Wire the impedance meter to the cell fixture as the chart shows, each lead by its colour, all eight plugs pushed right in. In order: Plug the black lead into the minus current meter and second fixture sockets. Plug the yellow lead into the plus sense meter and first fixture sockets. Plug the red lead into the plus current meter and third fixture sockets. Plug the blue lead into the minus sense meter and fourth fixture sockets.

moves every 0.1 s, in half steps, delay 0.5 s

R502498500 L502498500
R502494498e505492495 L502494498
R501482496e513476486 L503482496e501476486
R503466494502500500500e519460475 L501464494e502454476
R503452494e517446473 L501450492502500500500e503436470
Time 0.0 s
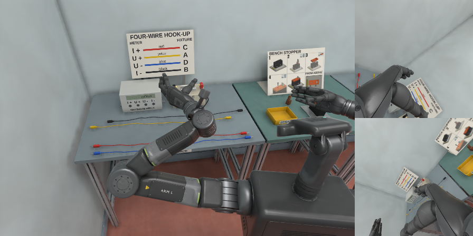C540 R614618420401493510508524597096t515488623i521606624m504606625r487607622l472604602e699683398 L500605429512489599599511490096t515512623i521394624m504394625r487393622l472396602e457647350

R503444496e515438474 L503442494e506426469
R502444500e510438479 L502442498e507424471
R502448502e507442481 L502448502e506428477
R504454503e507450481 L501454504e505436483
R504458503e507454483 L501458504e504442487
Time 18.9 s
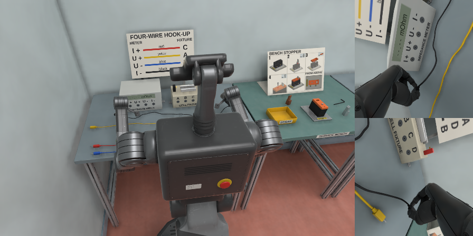C540 R575707525546586525452500588002t515533624i516556626m507544565r490542558l478541553e588701429 L409707505448584514475500403002t515465624i516442625m507456565r490458558l478459553e435701409

R399480488500440502500t502514496 L582478506500558498500e503484527
R400484490500442502500 L581484510498558498500
R400488494500442502500 L581488514500558498500
R403494499500444500500e481462540 L575494517500554500500
R415500502500450502500e485460541 L566500518500548500500
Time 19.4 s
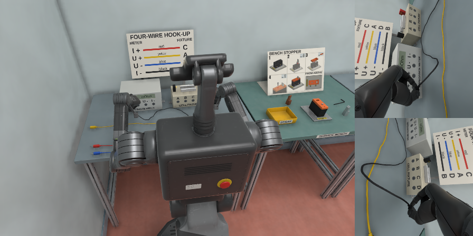C540 R549699521528585544415500553002t515534624i516556625m507545563r490543556l478542551e587699433 L429699506461584537431500428001t515465624i516442625m507455563r490457556l478458551e431700409

R435504504500464502500e492464533 L552502518500536498500
R453506506500480502500e491474525 L539506515500520498500
R471502505 L525502511500510500500t502489496i502510496
Rt502512496i502488495 L514502504t501494498i501506498
R498498498t502507498i501492497 Lt501495499i501505499m500500501
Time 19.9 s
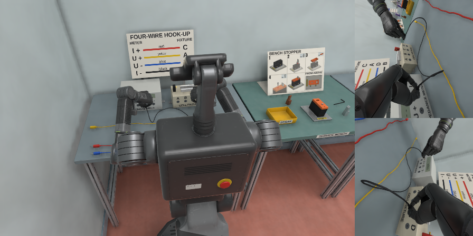C540 R522696519503586552400501505002t515534624i516556626m507545563r490543556l478542551e581692441 L450696510484584552405500470001t515465624i516442625m507455563r490457556l478458551e431695416

Rt502506498i501494498 Lr500500501l501500501
Rt501506498m500500501r500500501l501500501 Lm500501502
Lr500501501l501501501
Rm500500502
hold
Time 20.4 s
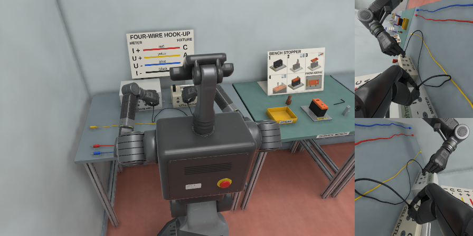C540 R511697520494586551401500487002t515534624i516556626m507545563r490543556l478542551e579686446 L460697514494584553401500488002t515465624i516442625m507455563r490457556l478458551e434692422

R502498498
hold
hold
hold
R500508500500498500500 L500506500
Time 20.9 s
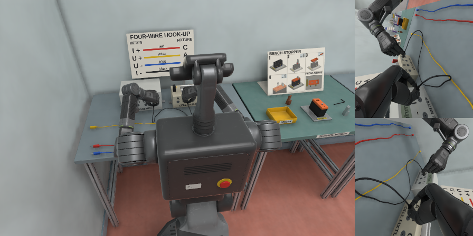C540 R511697520494586551401500487003t516533624i516557626m507545565r490543557l478542552e579687446 L460698514494584553401500488002t515465624i516441626m507456565r490458558l479459552e434692422

R500518502 L500516502498498500500
R499530506e508500499 L499528506
R501536510e514494502 L499534512
R502538518502498500500e508494503 L498538516498500500500
R499536522 L500536520498498500500
R497528522502498500500 L499528522
R498516520 L499516522
R498506516 L498504516500500500500
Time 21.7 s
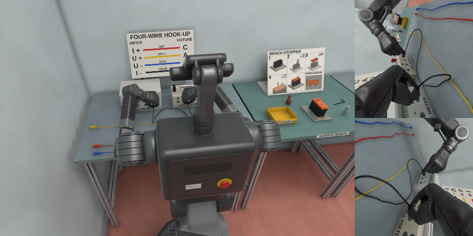C540 R511701521493586551401500487003t516533624i516557626m507545565r490543557l478542552e580687446 L459701515493585553401500487002t515465624i516441626m507456565r490458558l479459552e435692421

R499502512 L499500510
L500498504
hold
hold
R502496500 L502494502
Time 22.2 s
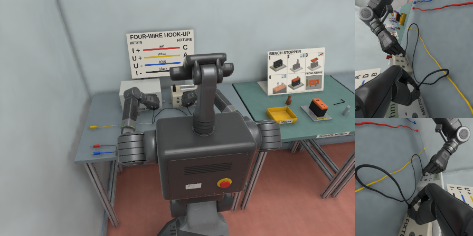C540 R510709527493585552401500485003t516533624i516557626m507545565r490543557l478542552e579686447 L459709520493586551401500486002t515465624i516441626m507456565r490458558l479459552e437691423

R500494504 L502492504
R499494506 L501492506
R499496506 L499496506
R499498506 L499498506
R499498506 L500496504
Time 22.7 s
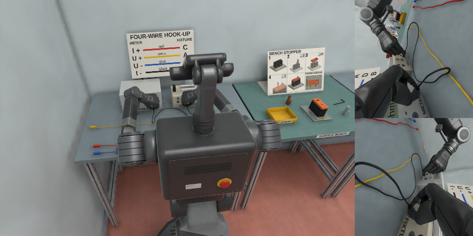C540 R510710529492585552401500485003t516533624i516557626m507545565r490543557l478542552e578685448 L458710522493586551401500486002t515465624i516441626m507456565r490458558l479459552e437690424

L502496502
hold
hold
L500498498
hold
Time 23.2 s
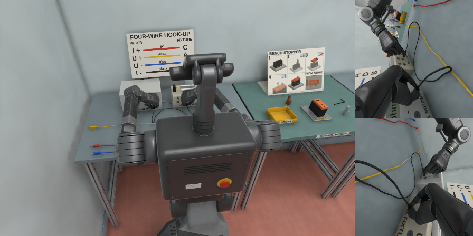C540 R510710531492585552401500485003t516533624i516557626m507545565r490543557l478542552e577683449 L458709524493586551401500486002t515465624i516441626m507456565r490458558l479459552e437689426

hold
R502498500t501511497i502490497l500499501 L500500500t501491497i501510496
R500498502t501514496i502486495m500500499 L500500502t502487496i502513495
R500498504r500500499l500500499 L500500504m500499499r500499499l500499499
R499500508t501514496i502485495m500500498 L499500508t502486495i502513495
R501500510 L499502510r500499499
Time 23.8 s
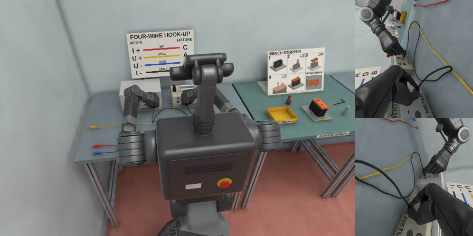C540 R510710531492585552401500485003t516533624i516557626m507545565r490543557l478542552e577683449 L458709524493586551401500486002t515465624i516441626m507456565r490458558l479459552e437688426

R500498514t501517494i503483493 L499502512t501483494i502516494m500500499
R500500516t501520492i503480491 L498502514t501480493i503520492
R500500516t502524490i504477489r500501499 L498500516t502477491i504522490r500500499
R500500516t501526489i503474487 L496498518t502474489i505525488
R500500518t501528488i503471485 L496500518t502472488i505527487
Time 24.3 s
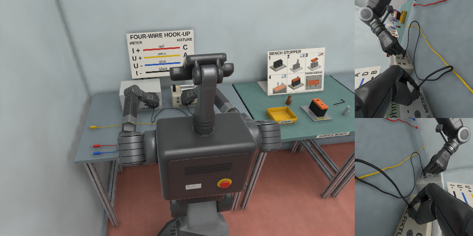C540 R510710532492585552401500485002t516534624i516556626m507545564r490543557l478541551e576682449 L458709525493586551401500486001t516465624i516442625m507455564r490457557l478458551e438688427

R500500520t502529487i506470484 L496502520t502470487i505528486
R502502520i505470484 L496502518
hold
hold
hold
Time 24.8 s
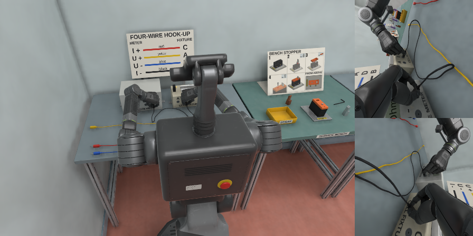C540 R509710534492585551401500485001t517535624i517556626m507545563r490543556l478541551e574680451 L458710527493586551401500486001t517464624i517443625m507455563r490457556l478458551e438685429

R503502508 L497502510t501471487
R503500504 L498500504
R504500502 L498500502
R504500498 L498500500
R504500497 L498498498
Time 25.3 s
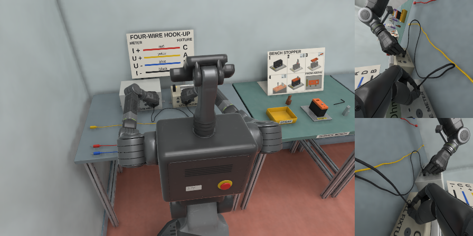C540 R509710535492585551401500485001t518535624i517556626m507545563r490543556l478541551e573679452 L458710528493586551401500487000t518464624i516443625m507455563r490457556l478458551e439684430

L498498496
R502498496 L498498496
R503498494 L498498496
L498498496t501474488i505526487
Rt502526489i505473487 Lt501472487i505528486
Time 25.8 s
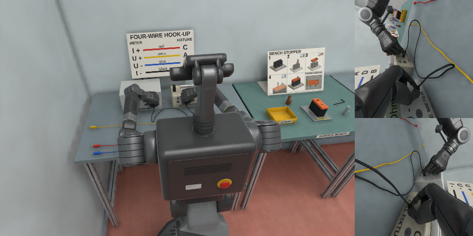C540 R509710535492585552401500485001t516535624i517556626m507545563r490543556l478541551e574680451 L458710528493586551401500486000t517464624i516443625m507455563r490457556l478458551e438685429

Rt503529487i506470484 Lt502471486i506529485
Lt501478491i504523490m500500499
Rt503526489i505472486 Lt500487495i502515494l500500499
Rt504529487i506470484 Lt501488496i503514495
hold
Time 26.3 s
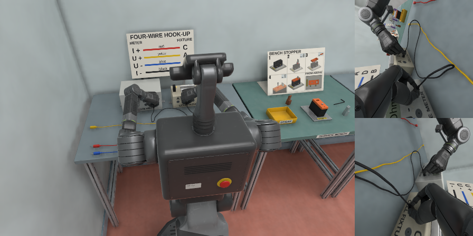C540 R509710535492585552401500485001t515535624i516556626m507545563r490543556l478541551e575681451 L457710528493586551401500486000t515464624i516442625m507455563r490457556l478458551e438686429

Rt502515495i503484494 Lt500493498i501508498
R502498498t500499500i499500500 L500498498t500499500i499500500l500500501
R502498500i499501500 L500498500t500501500i499499500
Rt500498500i499501500 Lt500501500
R500490496t500498500i500501499 L500492496t500502499i500499499
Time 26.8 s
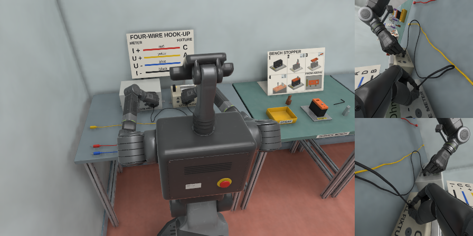C540 R510710534492585552401500485001t515535624i516556626m507545563r490543556l478541551e575681451 L457710527493586551401500486001t515464624i516442625m507455562r490457556l478458550e438686428

R501480490t500497500i500501499 L501480490t500503500i500498500
R508466481500504500500t500492500i499509499m500498503r500498503l500500502 L492464481t500509500i499492499m500502503r500501504l501502502
R519452474500510500500t500492500i499512499m500497505r500499503l500499503 L481448470500498500500i499490499m500501507l500501503
R532446468500524500500i499508500m500499507r500498506l501498506 L461442459500486500500i499494500m500501505r500502507l500501504
R541448463500540502500m500500506r500499504 L439444454500466500500t500503500m499500506l501501503
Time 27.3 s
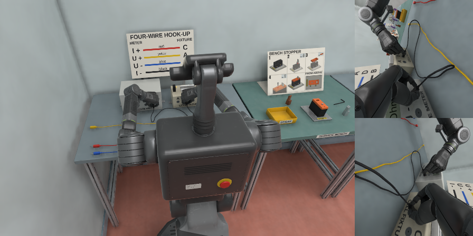C540 R510710534493585552401500485004t515533624i516559626m507545563r490543556l478541551e575681451 L457710527493586551401500486004t515466624i516439626m507455562r490457556l478458551e438686429

R551454462500552502500m500501506l500500503 L419454452500450500500m499500506r500499503l502502503
R561464465498556500500i500499500r500500502l500500502 L409464453500446500500r500500502l501501503
R566474468498558500500r500500502 L404476456500446500500r500500502
R568482470498558502500r500500502 L404484460500446502500r500501502l500500502
R572488472500558500500r500500502l501500501 L400490462500444502500m500500501
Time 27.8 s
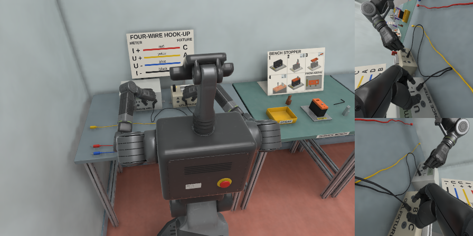C540 R514700529499585552400500497017t515524624i515570625m507543569r490541561l478540556e580682449 L451699521489586551402500480016t515474624i515429625m507457568r490459562l478460555e434687426

R576492475498558500500 L398494464502444502500i500501500l500500501
R576498475498556500500 L399498466502446502500
R575502477498558500500r500499501 L397502466500446502500
R575508479498558500500 L397504468500444502500e492506483
R577510481498558500500 L397508470500444502500
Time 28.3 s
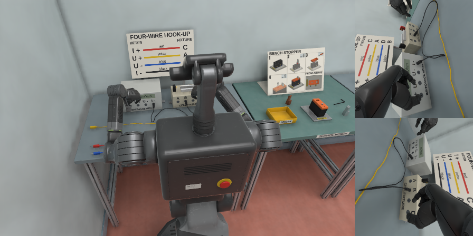C540 R531693521522586546411499545018t515524624i515570625m507543574r490541564l478539559e589689443 L427693510467585540422500437017t515476624i515429626m506457573r490459565l479461559e424692415

R579514483498556500500 L399514472500446502500
R576520485498556500500 L396516474500446502500
R572524486498554500500 L402520476500448502500
R562526489498548498500 L416524480500454502500
R545526493498536498500 L439526485500468502500
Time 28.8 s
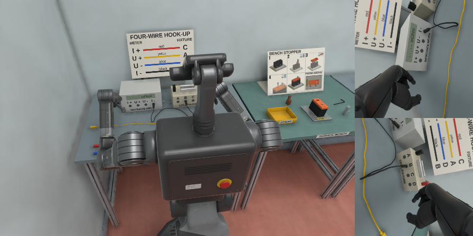C540 R551693514541586529443499582018t515524624i515570625m507543574r490540566l479539559e592693437 L399693500451585521461500408017t515476624i515430626m506457574r490460566l479461559e419694407

R529526495498520500500 L461524489502484502500
R517522496500510500500 L481518494502494502500
hold
L502500498500500500500
R502498498
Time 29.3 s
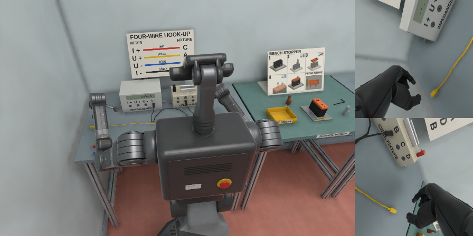C540 R568699511549587507486500599018t515524624i515570625m507543574r490540566l479539559e593696434 L375699493447585497504500400017t515476624i515430626m506457574r490460566l479461559e418694405

hold
hold
hold
hold
L504496498
hold
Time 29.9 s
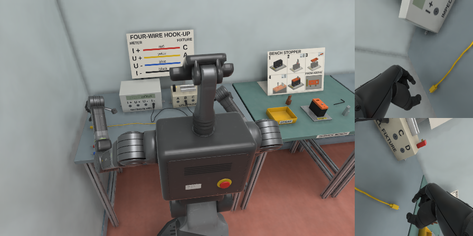C540 R571703510550587504493500600018t515524624i515570625m507543574r490540566l479539559e594697432 L371703493447585495509500400017t515476624i515430626m506457574r490460566l479461559e417694404

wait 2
R500508496500492500500 L502508498
R499522494500484500500 L502520496
R499536492500476500500 L502534496
R499544492500470500500 L500542496
R499550492500468500500 L500550496
R499552494500472500500 L500550496
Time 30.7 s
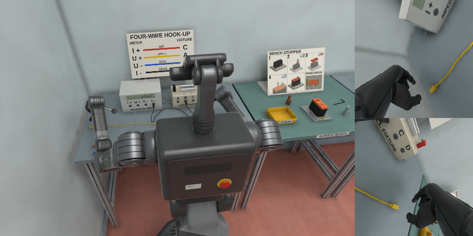C540 R571703510550587504492500600018t515524624i515570625m507543574r490540566l479539559e594697432 L371703493447585496509500400017t515476624i515430626m506457574r490460566l479461559e418694404

R500544496500484502500 L502542498
R502532496500494502500 L502532498
R502520498 L502518500
R502512498 L500510498
L500502498
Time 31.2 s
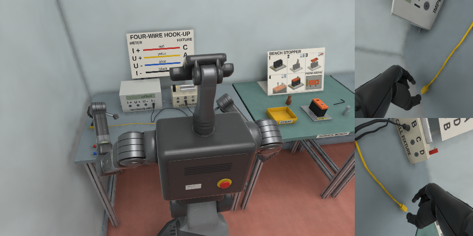C540 R570713509548586515469500595018t515524624i515570625m507543574r490540566l479539559e600700424 L371713492447585495509500400017t515476624i515430626m506457574r490460566l479461559e419697401

hold
L502498498
hold
hold
R502500500t500504501i500495500 L500498500t500496501i500506500
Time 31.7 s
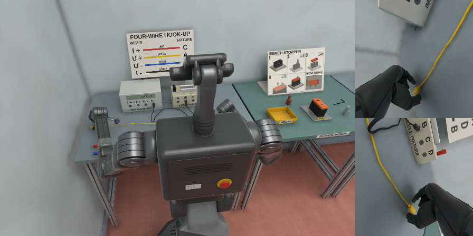C540 R570720509547587517465500594018t515524624i515570625m507543574r490540566l479539559e603701420 L371720492447585495509500400017t515476624i515430626m506457574r490460566l479461559e421699400

L498500500
R502500500t500504500i500495500 L498502500t500495500i500507500
R502500500t500506500i500495500 Lt500494500i500507500
Ri500495500 L502500498t500494500i501507500
Rt500504500i500494500 Lt500495500i501507500
Rt500505500i501494500 Lt500494500i501507500
Rt500505500i501494500 Lt500498499i501506499
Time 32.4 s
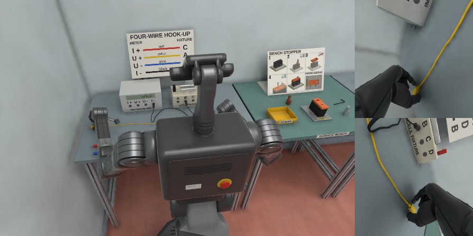C540 R571720509547587517465500594012t515527625i515565625m507543574r490540566l479539559e603702420 L371720492447585496509500400012t515472625i515435626m506457574r490460566l479461559e421699400

Rt500501499i500498499 Lt501493498i502508497
R500500498t501506497i501493497m500500499r500500499 Lt501488496i502513495m500500497r500500497l501499498
Rt501512496i502488495m500500497r500500497l500500497 Lt502484494i503516493
Rt502515495i503486495 Lm500500497r500500497l501500497
Rm500500497r500500497 Lt502484495i503516494m500500497r500500497l500500498
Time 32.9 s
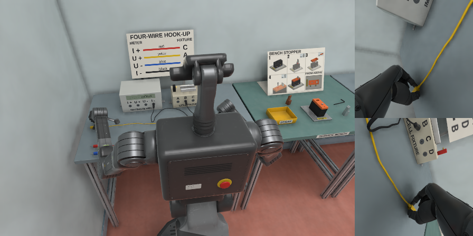C540 R571721509547587517465500594003t515533625i516559626m507543574r490540566l479539559e603702420 L371721492447585496509501400002t515466625i515441627m506457574r490460566l479461559e421699400

Rm500500497r500500497l501500498 Lt502485495m500500497l500500498
Rm500500497r500500497l501501498 Lm500500497r500500497l500500498
R498492498i501486495m500500497r500500497l501501498 L504490498
R492478497m500500497r500500497l500500498 L510474499498502500500m500500497r500500497l500499498
R480458498500492500500 L522456503500512500500t502487496i502514495m500500497l500499498
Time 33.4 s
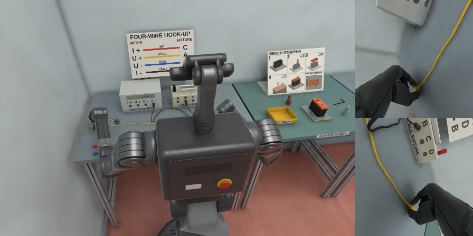C540 R571721509547587518465500594001t515534624i517557625m507543571r490540563l479539557e603702420 L371721492447585496509501400000t515465624i516443626m506457571r490460563l479461556e421699400

R464444498500476500500t502513496m500500497r500501498l500500498 L534444502500528500500t502492498i501510497m500500497r499499498l500499498e489496495
R446436498500462500500 L550440502500542500500t502493498i501508497m500499498l500499499
R432438496500454500500 L564440504500552500500t502492498i501509497r500498500
R420440498500450500500m500501498r499501499l500501499 L574442507500556500500t501490497i501511496r500498499
R413448500500448502500 L579448509500558500500t501488497i501512496
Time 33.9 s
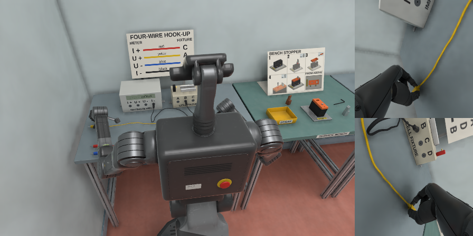C540 R569718509547587518464500593001t515534624i516557625m507544567r491540559l479540553e602701420 L372718493447585496508500400001t515465624i517443626m506456566r491460558l479460553e421699400

R409456503500448502500 L581454512500558500500t502487496i502513496m500500499l500500499
R409462505500448502500r500501499l500501499 L583460512500558498500t502485495i502515495
R407468507500448502500 L585466514500558498500t502484495i503516494
R408474509500448502500 L587472516500558498500e501486526
R406482511498448502500 L586480520500558500500l500499500
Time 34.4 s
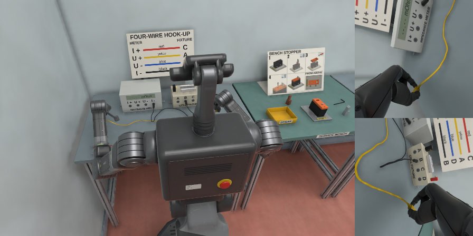C540 R553703509538586533433501575001t515534624i516557625m507544563r490541557l479541552e601697428 L387704495449584517468500405002t515466624i516443626m506455564r490457557l478459552e416697398

R406488515500448502500 L588486523500558500500m500499500
R407500519500448502500 L585496526500558498500
R409512523500448502500 L583508530500556498500
R418526527500454502500 L575520533500552498500
R434540530500464502500 L560534533500544500500
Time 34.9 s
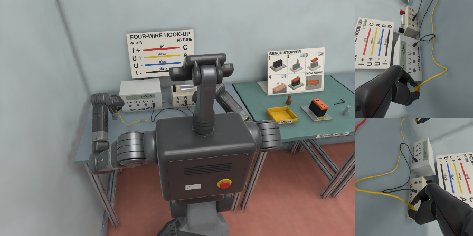C540 R528695512519587546407501537001t515534624i516557625m507545563r490542556l478542551e594691439 L409696500464584540426500433001t515465624i516443626m506455563r490457556l478459551e413693401

R456548531500478502500 L541544531500530500500
R474548529 L526548531
R489540527502498500500 L513542530500504500500t502489497i501511496r500500499
R497528526 L505532527t502493498i500508498
R499516522 L499518522t502492498m500501501r500500501l501501501
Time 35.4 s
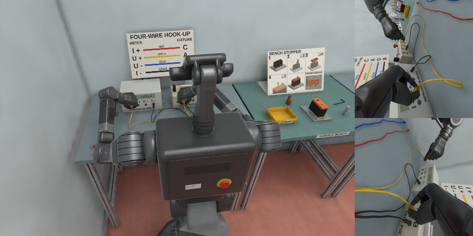C540 R504698518498587549400500495001t515534624i516557625m507545563r490542556l478542551e581684448 L430698508487585552403500475002t515465625i517443626m506455563r490457556l478458551e416689411

R500506514 L500506516
R501502508 L501500510m500501502
L502496502502500500500
hold
hold
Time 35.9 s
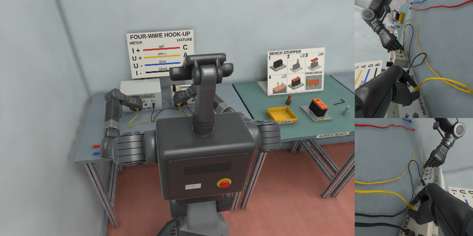C540 R498709525494587548401500488001t515534624i516557625m507545563r490542556l478542551e573682450 L434709516492585552401500485002t515466625i516442626m506455563r490457556l478458551e421687417

hold
R500498502 L504496502
R500498504 L505496507
R499498506 L505496509
R501498506 L503496506
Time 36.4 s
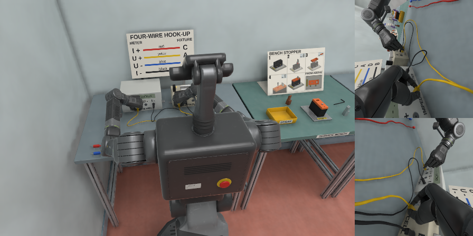C540 R498710527494587549401500488001t515534624i516557625m507545563r490542556l478542551e571681451 L434710518492584553401500485002t515466625i516443627m506456565r490457557l478459552e422687419

R501498506 L501496506
R501496506 L501496506
hold
hold
R502498498
L502496498
